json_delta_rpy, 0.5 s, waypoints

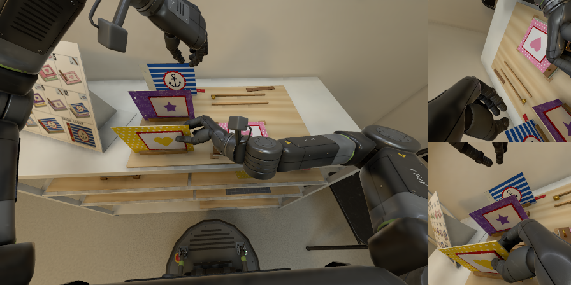R 386 74 957, 1 94 -34, 100 -1 0, 0, tips 14 38 123, 22 51 125, 6 52 125, -10 41 57, -22 41 52. L 517 43 1095, 55 15 -82, -3 99 16, 9, tips 15 -35 124, 21 -59 126, 4 -59 125, -12 -60 122, -28 -62 109. Base. Head -3 47. Camera 142 -4 1270, 57 -4 -82, -5 -100 1

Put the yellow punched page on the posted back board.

{"right": {"position": {"x": 0.8, "y": -74.4, "z": 40.5}, "rotation": {"roll": -0.1, "pitch": 10.4, "yaw": -0.1}, "thumb": {"thumb_x": 5.7, "thumb_y": 34.7, "thumb_z": -18.8}, "index": {"index_x": -3.1, "index_y": -16.5, "index_z": -8.8}, "middle": {"middle_x": -2.3, "middle_y": -19.3, "middle_z": -11.4}, "ring": {"ring_x": -1.0, "ring_y": 1.0, "ring_z": -0.7}, "little": {"little_x": 0.3, "little_y": 0.0, "little_z": 0.0}}, "left": {"position": {"x": -0.2, "y": -0.1, "z": 0.2}, "thumb": {"thumb_x": 0.0, "thumb_y": -0.1, "thumb_z": -0.1}, "index": {"index_x": 0.0, "index_y": 0.7, "index_z": -0.7}, "middle": {"middle_x": 0.0, "middle_y": 0.1, "middle_z": 0.4}, "ring": {"ring_x": 0.0, "ring_y": 0.3, "ring_z": 0.0}, "little": {"little_x": 0.1, "little_y": 0.0, "little_z": 0.0}}}
